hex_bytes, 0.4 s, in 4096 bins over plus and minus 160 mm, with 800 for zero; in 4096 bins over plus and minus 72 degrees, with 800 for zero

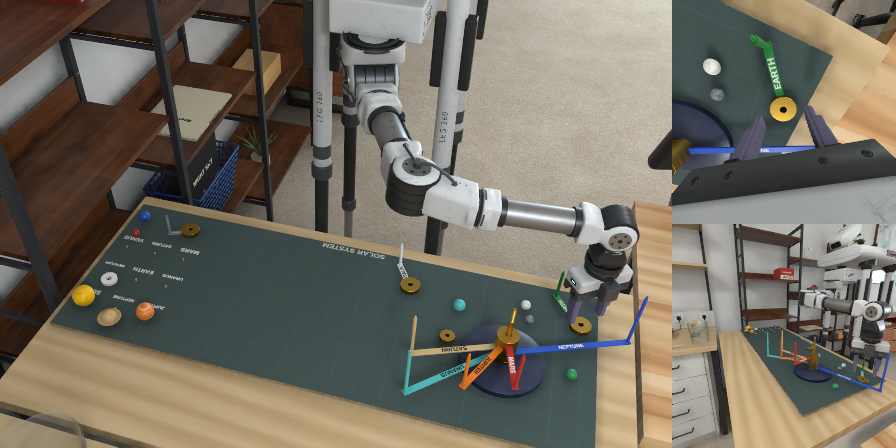R 492 1031 900, 0 100 0, 95 0 31, 55. Base. Camera 1086, 0 66 75, 100 0 0

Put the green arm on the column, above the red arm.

8047F487B8018007F17F9800800800
